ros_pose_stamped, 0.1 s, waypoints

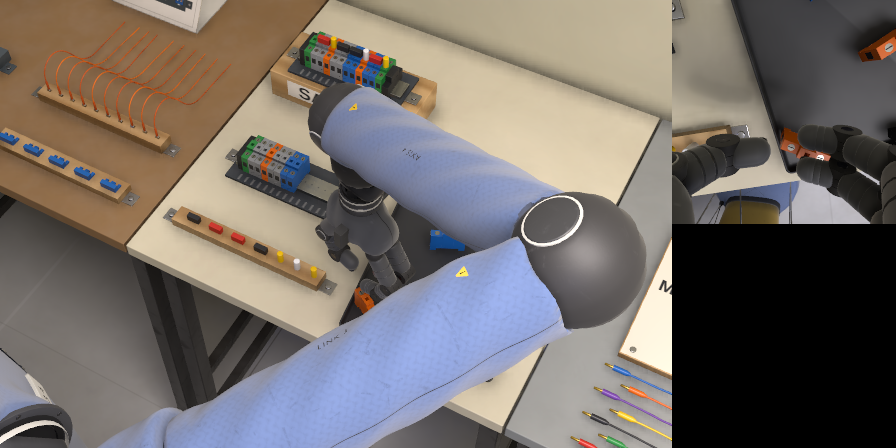R 638 -87 890, 0 -1 -100, 7 -100 1, 21, tips 0 -23 159, 15 20 160, -15 22 161. Base. Camera 27 -706 2181, 40 44 -80, 72 -69 -2
pose: {position: {x: 0.6380, y: -0.0872, z: 0.8897}, orientation: {x: 0.999, y: 0.033, z: 0.002, w: 0.004}}
gripper: {position: 0.0213}
thumb: {thumb_x: 0.0000, thumb_y: -0.0227, thumb_z: 0.1589}
index: {index_x: 0.0152, index_y: 0.0204, index_z: 0.1597}
middle: {middle_x: -0.0152, middle_y: 0.0218, middle_z: 0.1606}
base: {forward: 0.0000, left: 0.0000, turn_left: 0.000}

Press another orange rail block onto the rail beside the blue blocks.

pose: {position: {x: 0.6289, y: -0.1115, z: 0.8862}, orientation: {x: 0.997, y: 0.079, z: -0.002, w: 0.004}}
gripper: {position: 0.0217}
thumb: {thumb_x: 0.0000, thumb_y: -0.0218, thumb_z: 0.1584}
index: {index_x: 0.0152, index_y: 0.0200, index_z: 0.1596}
middle: {middle_x: -0.0152, middle_y: 0.0216, middle_z: 0.1607}
base: {forward: 0.0000, left: -0.0001, turn_left: -0.001}
